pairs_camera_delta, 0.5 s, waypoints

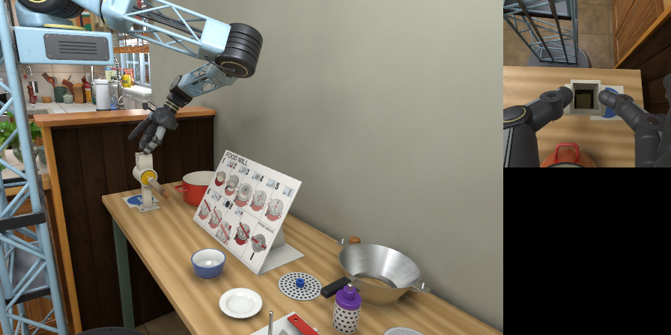R -421 -80 1299, -53 84 -5, -55 -31 78, 34, tips 0 -32 175, 30 105 171, 0 26 177, -30 110 169. Camera 592, 3 -95 -30

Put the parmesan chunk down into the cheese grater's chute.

grip=+19 thumb thumb_x=+0 thumb_y=-12 thumb_z=+1 index index_x=+0 index_y=+9 index_z=-7 middle middle_x=+0 middle_y=+8 middle_z=+1 ring ring_x=+0 ring_y=+3 ring_z=-2
